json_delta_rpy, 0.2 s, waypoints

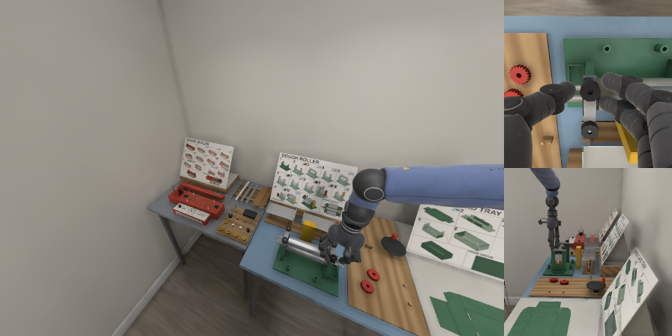R 588 -115 175, -1 0 -100, 4 100 0, 29, tips 0 -27 177, 15 25 178, -15 25 178. Base. Camera 138 31 827, 75 35 -56, 42 -91 -1

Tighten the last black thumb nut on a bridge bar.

{"arm": {"position": {"x": 1.6, "y": 0.4, "z": 0.8}, "rotation": {"roll": 0.2, "pitch": -0.5, "yaw": 24.5}, "thumb": {"thumb_x": 0.0, "thumb_y": -0.1, "thumb_z": 0.0}, "index": {"index_x": 0.0, "index_y": -0.3, "index_z": 0.0}, "middle": {"middle_x": 0.0, "middle_y": -0.6, "middle_z": 0.1}}}
